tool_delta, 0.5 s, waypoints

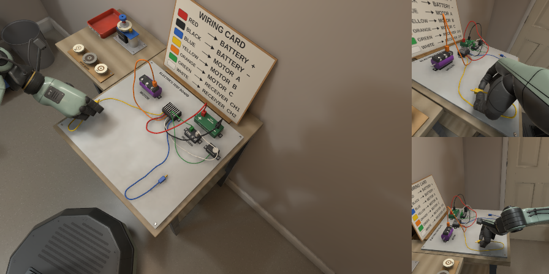R -298 687 423, 27 92 29, 81 -6 -58, 0, tips 22 42 129, 25 67 131, 8 54 76, -14 51 67. Base. Camera 717, 8 90 43, 100 -9 0

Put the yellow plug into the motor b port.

R564501456479461449501t504523486i505477483r500500500 B500500500
